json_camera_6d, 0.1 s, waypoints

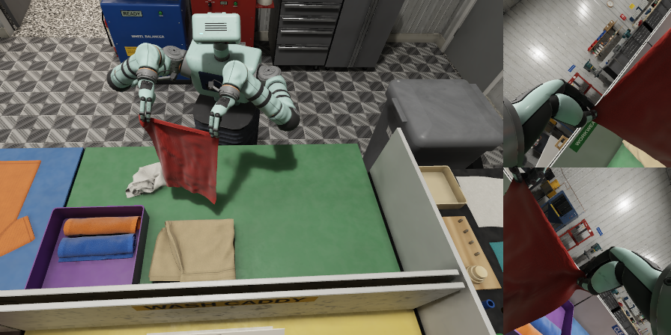R -328 -154 950, -17 91 39, 13 41 -90, 0, tips 14 34 103, 18 47 105, 4 47 104. L -112 -103 927, -17 91 39, 22 -35 91, 0, tips 14 -34 103, 18 -46 105, 3 -45 104. Base. Camera 1953, 5 -58 -81
{"right": {"position": [-0.328, -0.154, 0.950], "rotation": [0.977, 0.102, 0.186, 0.129, 0.409, -0.903], "gripper": 0.000, "thumb": [0.014, 0.034, 0.103], "index": [0.018, 0.047, 0.105], "middle": [0.004, 0.047, 0.104]}, "left": {"position": [-0.112, -0.103, 0.927], "rotation": [-0.961, -0.239, 0.139, 0.219, -0.348, 0.912], "gripper": 0.000, "thumb": [0.014, -0.034, 0.103], "index": [0.018, -0.046, 0.105], "middle": [0.003, -0.045, 0.104]}, "base": [0.000, 0.000, 0.000]}

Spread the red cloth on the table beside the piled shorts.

{"right": {"position": [-0.329, -0.154, 0.950], "rotation": [0.977, 0.103, 0.185, 0.128, 0.410, -0.903], "gripper": 0.001, "thumb": [0.014, 0.039, 0.101], "index": [0.017, 0.041, 0.102], "middle": [0.004, 0.047, 0.103]}, "left": {"position": [-0.111, -0.102, 0.927], "rotation": [-0.962, -0.237, 0.137, 0.218, -0.356, 0.909], "gripper": 0.000, "thumb": [0.014, -0.040, 0.101], "index": [0.017, -0.041, 0.102], "middle": [0.003, -0.044, 0.103]}, "base": [-0.016, 0.010, 0.113]}
